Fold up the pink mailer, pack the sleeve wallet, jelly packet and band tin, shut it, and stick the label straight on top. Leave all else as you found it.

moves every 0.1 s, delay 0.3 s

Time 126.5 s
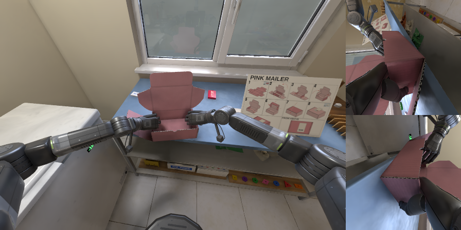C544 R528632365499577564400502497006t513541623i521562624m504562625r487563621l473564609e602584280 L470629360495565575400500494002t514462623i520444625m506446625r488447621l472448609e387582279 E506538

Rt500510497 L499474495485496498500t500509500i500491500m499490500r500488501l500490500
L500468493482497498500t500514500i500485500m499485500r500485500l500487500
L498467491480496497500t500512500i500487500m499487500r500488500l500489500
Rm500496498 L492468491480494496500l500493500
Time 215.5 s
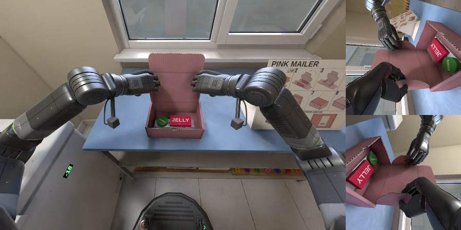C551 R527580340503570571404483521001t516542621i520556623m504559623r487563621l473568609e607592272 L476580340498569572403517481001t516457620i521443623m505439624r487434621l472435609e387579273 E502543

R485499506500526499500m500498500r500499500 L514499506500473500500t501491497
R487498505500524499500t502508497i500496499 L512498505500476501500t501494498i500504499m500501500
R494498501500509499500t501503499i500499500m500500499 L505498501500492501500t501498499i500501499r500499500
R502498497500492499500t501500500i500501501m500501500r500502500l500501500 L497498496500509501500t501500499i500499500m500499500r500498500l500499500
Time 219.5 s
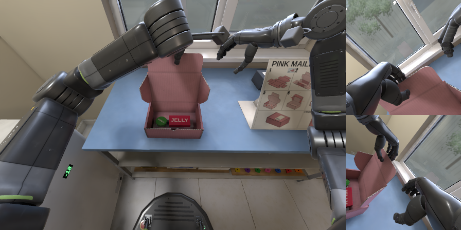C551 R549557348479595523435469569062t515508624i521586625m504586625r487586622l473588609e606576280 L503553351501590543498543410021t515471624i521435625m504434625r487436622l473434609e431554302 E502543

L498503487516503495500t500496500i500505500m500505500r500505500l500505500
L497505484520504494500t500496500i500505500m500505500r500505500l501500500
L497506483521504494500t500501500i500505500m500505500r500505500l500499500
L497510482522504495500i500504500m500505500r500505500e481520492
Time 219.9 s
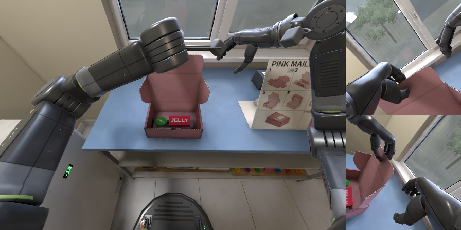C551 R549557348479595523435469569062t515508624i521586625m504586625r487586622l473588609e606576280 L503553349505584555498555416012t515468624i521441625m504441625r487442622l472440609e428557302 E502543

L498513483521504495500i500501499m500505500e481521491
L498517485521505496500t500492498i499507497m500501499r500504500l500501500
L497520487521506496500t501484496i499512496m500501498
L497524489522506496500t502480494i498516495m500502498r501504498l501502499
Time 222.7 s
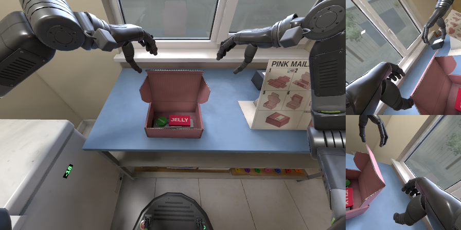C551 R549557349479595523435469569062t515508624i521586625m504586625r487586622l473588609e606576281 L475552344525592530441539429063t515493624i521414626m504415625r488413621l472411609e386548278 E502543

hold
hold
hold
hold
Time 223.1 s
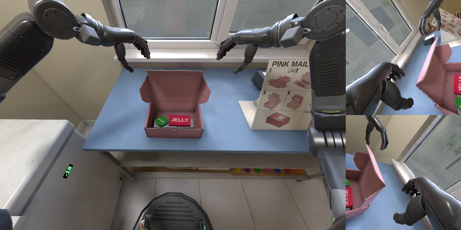C551 R549557348479595523435469569062t515508624i521586625m504586625r487586622l473588609e607576280 L468556350523595522432532434063t515492624i521414626m504414625r488413621l472411609e386550278 E502543

hold
R499499500 L500500500
hold
R500499499
hold
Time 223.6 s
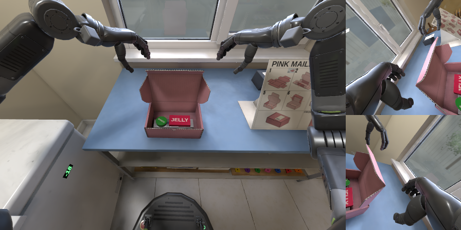C551 R549557349479595523435469569062t515508624i521586625m504586625r487586622l473588609e606576280 L468557350523595522432532434063t515492624i521414626m504414625r488413621l472411609e386550278 E502543

hold
R497499499
R482499498501499501500 L499499497501500499500
R466500497502499502500 L499500495502501498500
R462504496502499502500 L499505495502501498500
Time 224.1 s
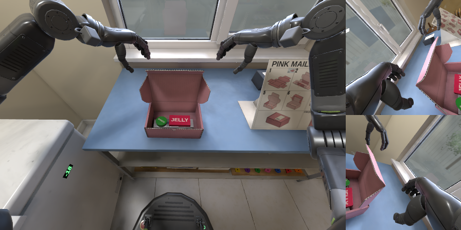C551 R549557349479595523435469569062t515508624i521586625m504586625r487586622l473588609e606576281 L468557350523595522432532434063t515492624i521414626m504414625r488413621l472411609e386550278 E502543

R469510496502499502500 L501512496
R481520498 L503521497501500499500
R490527499 L505526498
R494532499 L506530499
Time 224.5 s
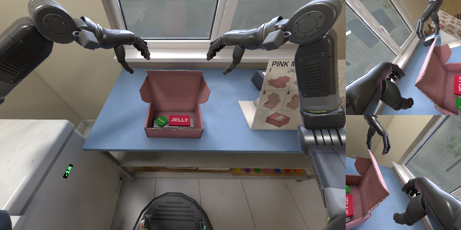C551 R538558348477594524434466568062t515508624i521586625m504586625r487586622l473588609e602577283 L468558349525594524432534435063t515492624i521414626m504414625r488413621l472411609e385552277 E502543

R495529499 L507529499
R490518499 L511518498e502505502
R484506498501500501500 L516506496501501500500
R482500495502499501500 L518499494502502499500
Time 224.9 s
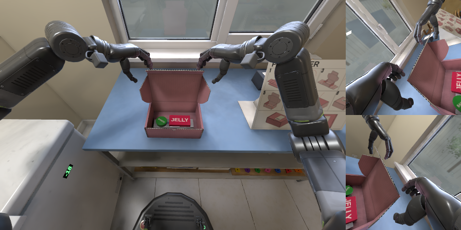C551 R532568348476594525434465567062t515508624i521586625m504586625r487586622l473588609e601584281 L470568349526593524432535435063t515492624i521414626m504414625r488413621l472411609e383557275 E502543

R483500493502498502500 L517500492502502498500
R487501488503496504500 L513501488503503496500
R490502485504495505500t501500500 L510501484504505495500
R495501489504496503500t502500500 L505501488503504496500
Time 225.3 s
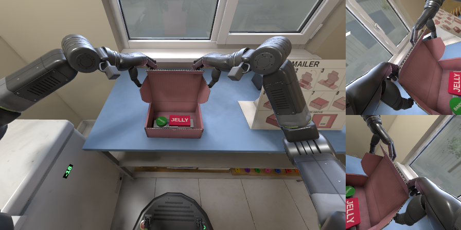C551 R526573347475593526434464566063t514508624i521586625m504586625r487586622l473588609e598588281 L476573348526593525432537437063t515492624i521414626m504414625r488413621l472411609e385558277 E502543

hold
Rt503501501 Lt502499500
R500499499
Rt503502501
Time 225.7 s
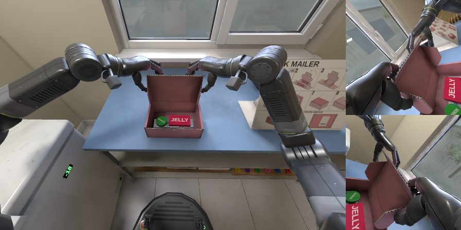C551 R522574343469590529433457561064t513507624i521586625m504586625r487586622l473588609e598592278 L480574344533590528431543442064t514493624i521414626m504414625r488413621l472411609e384561275 E502543

Lt502498500
hold
Rt503502500 Lt503498500
hold
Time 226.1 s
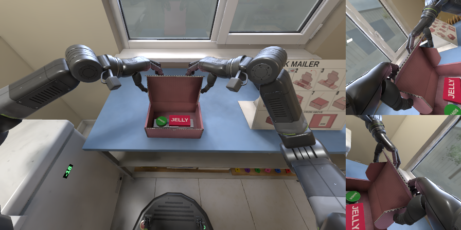C551 R521574343468590529432457560064t514507625i521586625m504586625r487586622l473588609e598592278 L480574343533590528431543442064t514493624i521414626m504414625r488413621l472411609e384561275 E502543

Lt502499501
hold
hold
R500501494501498502500t502502499 L501501494501502498500
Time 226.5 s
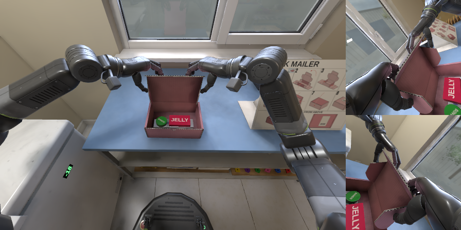C551 R521574343468590529432457560063t515507625i521586625m504586625r487586622l473588609e599592278 L480574343533590528431543442063t515492624i521414626m504414625r488413621l472411609e384561275 E502543

R499504487503495504500 L501504487503505496500
R499506482504493505500 L500506482504507495500t502501500
R500506481504492506500 L499507481504508495500t500498500i500502500m500501500r500506500l500506500
R501508483504491506500 L499508482503509495500
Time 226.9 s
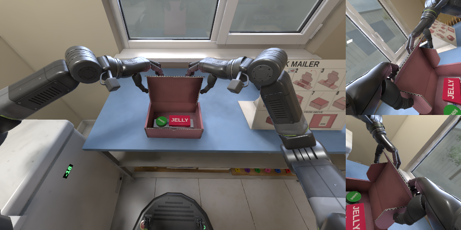C551 R521574341466590529432455558063t515508624i521586625m504586625r487586622l473588609e599593277 L480574342535589528430545444063t515493625i521414626m504414625r488413621l472411609e383561275 E502543

R500510484503491505500t501501501 L499510483503509495500
R500511485503491505500t500501501 L499511485503509495500t500497500m500501500r500502500l500501500
R500511485503491505500 L499512485502509495500t501497500i500503500
R500508489502493503500 L500508489501507496500m500501500r500501500l500501500
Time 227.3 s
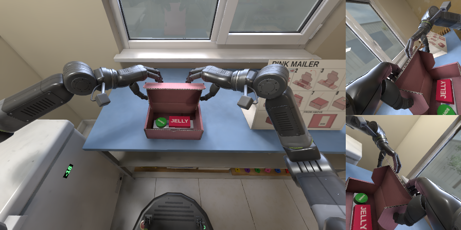C551 R521577334456585530430447547062t516508624i521586625m504586625r487586622l473588609e602599270 L480577335545585528428553455063t515492625i521414626m504415625r488419621l472417609e379565269 E502543

R500503494t500501500 L501504494m500501500r500501500
Rt500501500 Lt501499500m500501500r500502500l500502500
Lt501500500
Rt499501500i501499500 Li500502500
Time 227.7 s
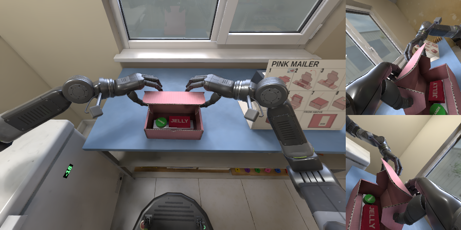C551 R521581330449581527428442538063t516508625i521586625m504586625r487586622l473588609e604603264 L480581330552581525427558464061t515491625i521415625m504416625r488420621l472418609e377569264 E502543

R500501497500499501500 L500501497501502500500t501500500
R500506490501495502500 L499506490501505499500i500501500
R501511484501491503500i500499500 L497512484501508498500
R503516483502489503500 L496516483501511497500
R505516487501488502500t500497500i500503500m500504500r500505500l500504499 L495515487501512496500
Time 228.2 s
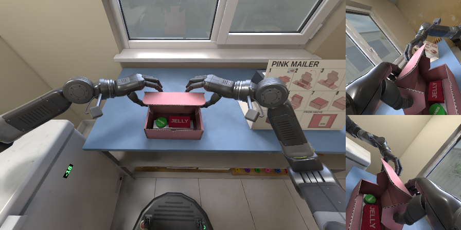C551 R521581329448581527428442537063t515508624i521586625m504586625r487586622l473588609e604604263 L480581330553581525427559466061t515492625i520415625m504416625r488422621l472419609e377569264 E502543

R506510495500487499500t500494500i500505500m500506500r500506500l500505498 L493509493e499509493
R506503501499487495500t501493500i500505500 L492501498501503499500
R506499503498488493500t501495500i500503500 L490497500
R507499503498488492500t500499500 L490496499t499500500i501500500m500498500r500496500l500498501
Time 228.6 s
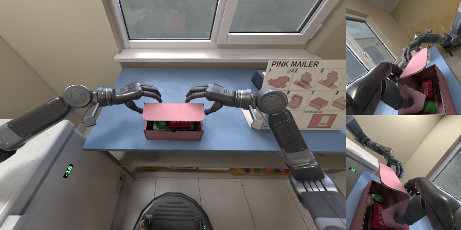C551 R522587323442579520426438525065t514507624i521588625m504587625r487587622l473589609e605607258 L479587324559578518425562477062t515492625i520414625m504416625r488422621l472419609e376576260 E502543

R507499503499488492500l500499501 L491492498i501499500r500492500l500492500
R506499502499489493500i500497501 L493485497t500501500m500498500l500493500
R503500501t500501500i500496501l500500501 L496472496
Ri500495501l500501500 L499464494499498501500t500504500i500496500m500496500r500495500l500496499
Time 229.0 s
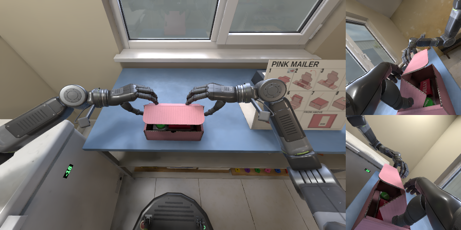C551 R524588324446584509417445513078t515501625i521595625m504592625r487592622l473593607e604603264 L475587323561578517425563479061t515492625i521415625m504416625r488421621l472419609e375576257 E502543

R501500499i500494500 L504466493495493504500t500509500i500491500m500490500r500490500l500492497
L509474493491487507500t500511500i500490500m500489500r500490500l500491497e497468506
Ri501494500 L513482494489483509500r500493500e500465510
Ri501495501 L515487494488481510500e503469514
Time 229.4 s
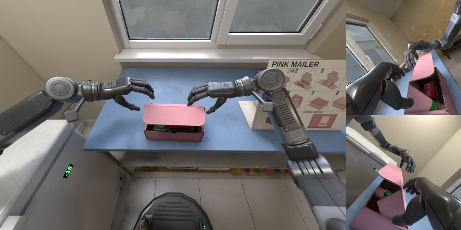C551 R526588324450587503413450505077t515501624i521595625m504592625r487592622l473593608e603600269 L473580322561578517425563479063t515492625i521414625m504414625r488414621l472412609e373571256 E502543

Ri501495501 L517491495486480510500
L520493496484476512500
L522495496483473513500
L523496496482471514500
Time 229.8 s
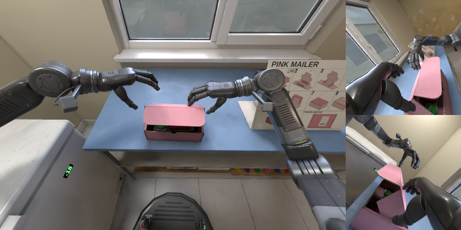C551 R526588324450587503413450505075t515502624i521592625m504592625r487592622l473594608e603600269 L476571320549586517425551458085t515504625i521404625m504403625r488403622l472402606e373559260 E502543

L524496496481470515500
L524496496481470516500
L525498496480470517500e562459538
L526502497480470516500e566459529
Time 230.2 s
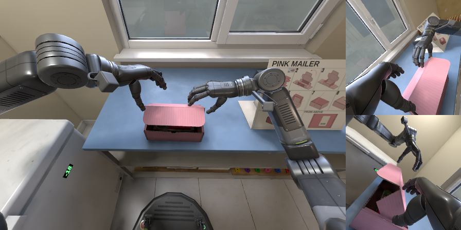C551 R526588324450587503413450505075t515502624i521592626m504592625r487592622l473594608e603599269 L484569318526596507442521421086t515504625i521403625m504403625r488402622l472402606e384548276 E502543

L528506500482472515500e566468523
L529516505488482510500
L527522508495493504500
L517517506
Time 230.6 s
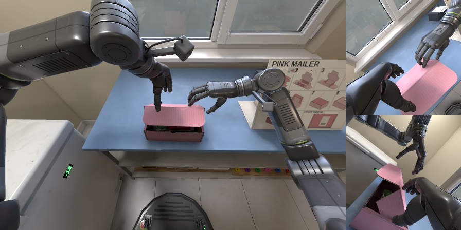C551 R526588324450587503413450505074t515502624i521591626m504592625r487592622l473594608e603599268 L493569316505599486480487403086t515504625i521403625m504403625r488402622l472402606e408533292 E502543

Ri500497500 L506506502
L499500499
Ri500498500
Ri500499500
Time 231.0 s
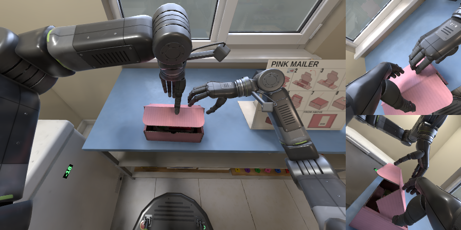C551 R526589324450587503414450505074t515502624i521591626m504592625r487592622l473594608e603600268 L504576319499597475498475403086t515504625i521403625m504403625r488402622l472402606e424531298 E502543

hold
hold
Ri501500500 L499498499
hold
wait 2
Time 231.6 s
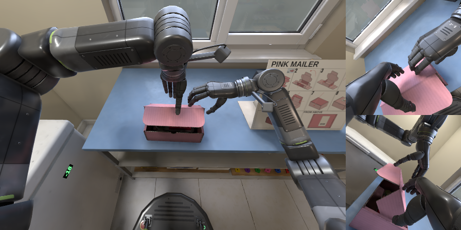C551 R526589324450587503413450505074t515502624i521590625m504592625r487592622l473594608e603600268 L504576319500597475498475403086t515504625i521403625m504403625r488402622l472402606e425532298 E502543

L499503494502500500500t500499500i500501500m500501500r500501500
R501498499 L500508489504501500500t500493501i499504501m500502500
R515493498i500501500 L500511487505502500500t500498500i500501500m500501500
R531489497 L500510488505502500500t500493501i500504500m500503500
R543491496 L500505492t500503499i500498499m500499500
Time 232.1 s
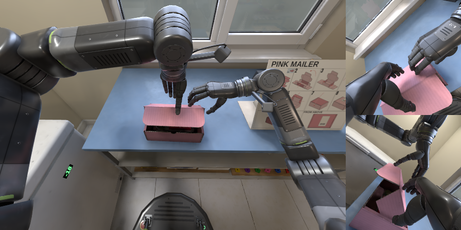C551 R526589324450587503413450505074t515502624i521591625m504592625r487592622l473594608e603600268 L504576318500597476498476403086t515504625i521404625m504403625r488403622l472402606e424531298 E502543

R544498494500499500500t500502500i500496500m500497500r500497500l500499500 Lm500499500
R528512485500499503500t500508500i500491500m500491500r500492500l500494502 L500500499t500505499i500497500
R508524476500499507500t500504500i500499500m500497500r500494500 Li500498500
R495531470500499509500t501512500i500494500m500497500r500494500l500493501
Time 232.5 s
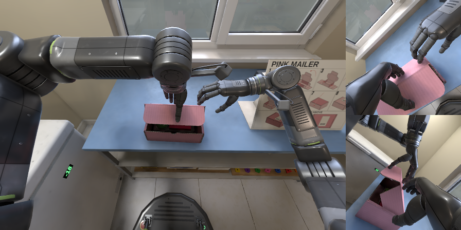C551 R534586324450587503413450505075t515502624i521592625m504592625r487592622l473594608e608597265 L504580315499598482496482402077t515498625i521407626m504405625r488403622l472402606e424533298 E502543

R491530471501499509500t500501500i500497500m500498500r500498500l500498500
R489527479t500503500i500495500m500495500r500496500l500496500
R488523488500500503500t500502500i500497500m500495500 Lt500499500i500501500
R489520496t501515499i500492500
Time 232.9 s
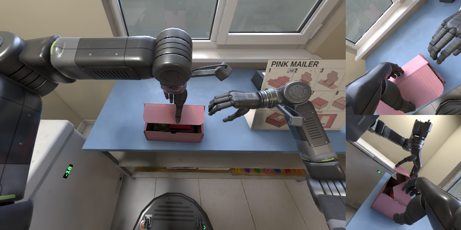C551 R543594315443582503418443504063t515509625i521587625m504586625r487585622l473587610e612603252 L504581315499598482496482402085t515503624i521403625m504403625r488403622l472402606e424533298 E502543

R490518499t500501500i500498500
R493514500t499498500 Lm500501500
R497510499t499494500
R499507499i500501500
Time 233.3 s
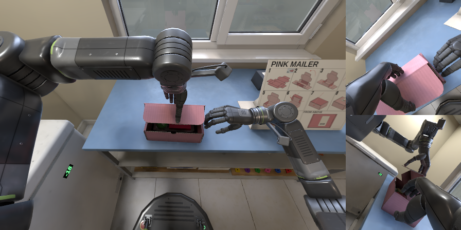C551 R539604310438579503421438503050t516515625i521580625m504581625r487581622l473583610e610610244 L504581315499598482496482402085t515503624i521403625m504403625r488403622l472402606e424533299 E502543

R498506499
Ri500499500m500495501 Li500501501
R497505499
Ri500498500m501494501 Li500502501
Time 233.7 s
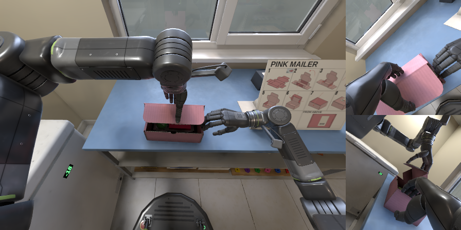C551 R538608310437578503422437503054t515513624i521581625m504584625r487581622l473583610e608612243 L504581315499598482496482402085t515503624i521403625m504403625r488403622l472402606e424533299 E502543

Rm501493500 L499499501t500495500i500499500r500505500l500504502
L499497504501501499500
Rm500492500 L499499505506501499500t500490500r500509500l500508503
Ri499498500 L499502504515500499500t500495500r500505500l500504502
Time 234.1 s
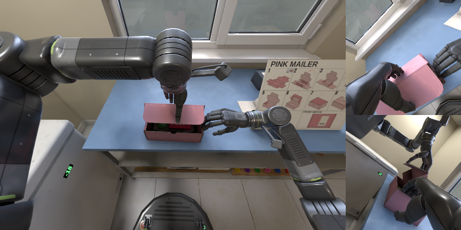C551 R538608310437577504423437503054t515513624i521581625m504584625r487581622l473583610e608612243 L504581315499598482496482402084t515502624i521403626m504403625r488403622l472402606e424533299 E502543

Rm500491500 L499506501520500499500t500491500i500499500r499500500l500508501
L499507501522500499500i500503500m500503500r500497500l500497499
Rm501491500 L499509501522500499500e506497501
Ri500498500m501490500 L499510499522500498500t500494500i500505500m500504500r500501500l500496499
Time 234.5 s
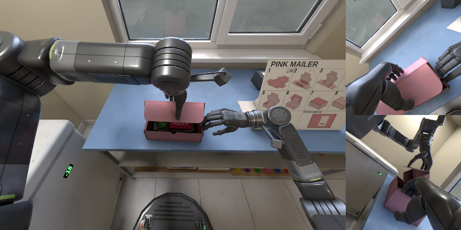C551 R538608310437577504423437503053t515513624i521581625m504583625r487581622l473583610e608612243 L504581317499600492495492400078t515496624i521402626m504404625r488411622l472409609e423533299 E502543

L499508498517500498500t500494500i500504500m500504500r500501500l501502501
Rm501489500 L499504499509500499500t500495500i500504500m500504500l500504501
Lt500495500i500504500m500504500r500501500l500504501
Rm501489500 Lt500495500i500504500m500503500l500503500
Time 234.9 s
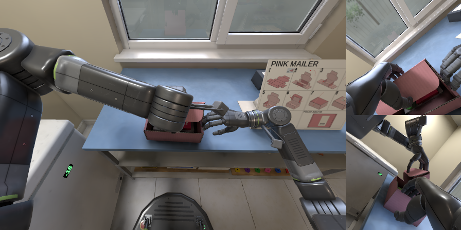C551 R538607310437577504423436503053t515513624i521580625m504583625r487581622l473583610e608612243 L504585318501596526495526404067t515489624i521406626m504408625r487409622l472407608e425532299 E502543

Ri500499501m501488500 Lm500503500l500500499
Lt500495500i500503500m500503500r500501500l499499499
Rm500488499 Lm500503500l499499499
Lt500495500i500503500m500503500l499499498
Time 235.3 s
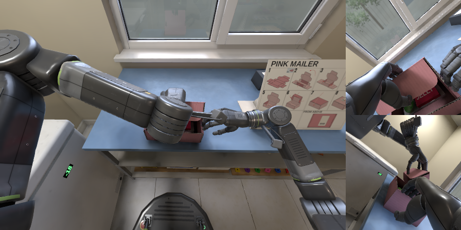C551 R538607310437577504423436503052t515513624i521580625m504582626r487581622l473583610e608612243 L504585318502595531495531405059t515485624i521411626m504412625r487410622l473415610e427532299 E502543

Ri501500499m500487498 Lm500504500r500501500
Lt500495499i500503500
Rm501487498 Lt500494499l500499499
Rm501487498 Li500503500r500501500
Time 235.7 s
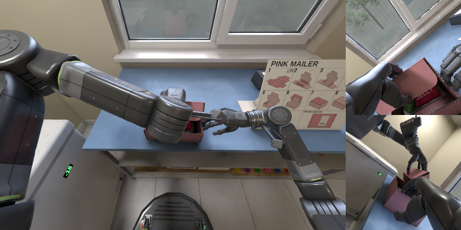C551 R538607310436577504423436503052t515513624i521579626m504582626r487581622l473583610e608612243 L504585319502595531495531405056t515484625i521412626m504413625r487411622l473417610e427532299 E502543

Ri500501500 Lm500504500l500501500
R498506499m500487497 Li500504500
R499502498i499501500 Lr500501500
R501498497m500486497 Li500503500
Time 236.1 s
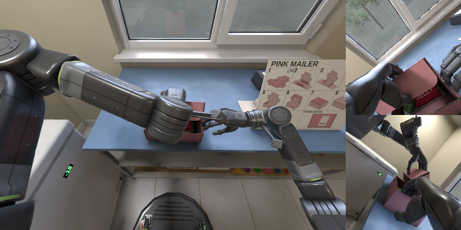C551 R538607310436577504423436503052t515513624i522579625m504582626r487581622l473583610e608612243 L504585319501595531495531405054t515483624i521413626m504413625r488412622l473416609e427532299 E502543

R507492497m501487498 L499500499
R514487497 L499500497501500500500r500501500
R518484497500501499500m500504501 L499504495505500500500
R518484497m500510502 L498509492509500499500t501496500
R518484497m500510502 L498514489514500499500t501495499i500503500m500504499r500501500l500501500
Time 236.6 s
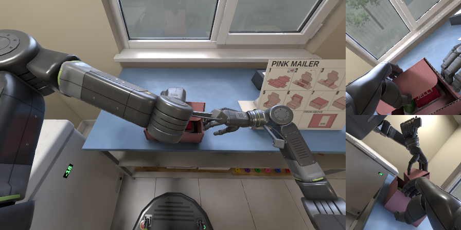C551 R539606309438578503422438503047t515513624i521580625m504571623r487581622l473583610e610611242 L504585318502595531495531405054t515482624i521414625m504414625r488413622l473417609e427532299 E502543

R516485498m500506501 L498518488517500499500
R511490499 L498520488518500499500e531513506
R505494500 L499521488517500499500t500496500i500504500m500504500r500501500e538510504
L500521489517500499500e559484496
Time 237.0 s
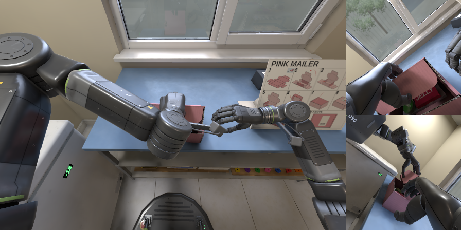C551 R546600309438579504422438504050t515513624i521580625m504578625r487581622l473583610e614607242 L504588316502591542495542409053t515482624i521414625m504414625r488414622l473417609e430534300 E502543

L499521490517500499500e584460483
L498511496512500499500i500503500r500501500e567464480
hold
R498499499 Li500504500m500505499
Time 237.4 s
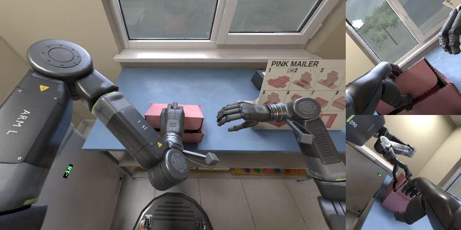C551 R550597309438579503421438504052t515513624i521580625m504580625r487581622l473583610e615606242 L504596312503578563496563423052t515481624i521414625m504415625r488415622l473418609e447535302 E502543

Lt501500500
hold
L499500498497499501500i500502500m500503500
L498498496490499501500i499500500m500500501r500499500e479499505
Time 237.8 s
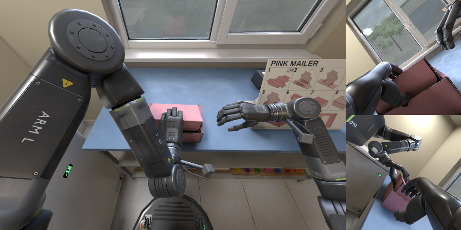C551 R549597309438579504421438504052t515513624i521580625m504580625r487581622l473583610e614606242 L503598312504570571496571430049t515478624i521414625m504414625r488415622l473418609e463526297 E502543

L498496495485500501500t500501500i500499500m500499500l500499500e465496505
L497495494482500501500t500502500i500498500m500499500r500498500l500498500
L498494493482500501500t500502500i500498500m500498500r500497500l500497500
L499494494481500501500t500501500i500498500m500499500r500497500l500497500
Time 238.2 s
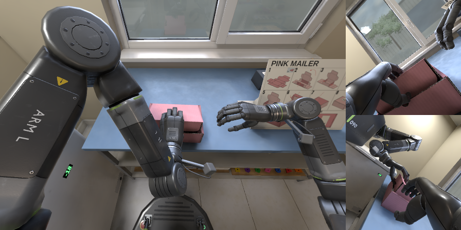C551 R550597309438579503421438504052t515513624i521580625m504580625r487581622l473583610e615606242 L503598311503574567496567426050t515478624i521414625m504414626r488415622l473418609e460525297 E502543

L500496494484501501500t500512500i500494500m500494499r500493500l500491499
L499502494488501500500t500519500i500489500m500488499r500489500l500489497
L499509494492500500500t500521500i500485498m500484499r500489500l500489496e495503501
L499514495i500489497m500487499r500491500e504508503
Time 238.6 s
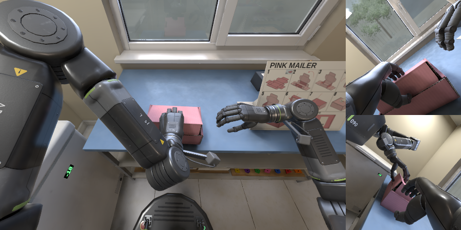C551 R550599309438579503421438504052t515513624i521580625m504580625r487581622l473583610e615606242 L503598309502589546495546411057t515481624i521409625m504409626r488411622l473415609e446523298 E502543

L499516497499500500500m501492500r500495500e507509504
L499515498t500502500i500500499m501497500r500497500
L499514498i500503501m501500500
L499512499i500506502m500503500
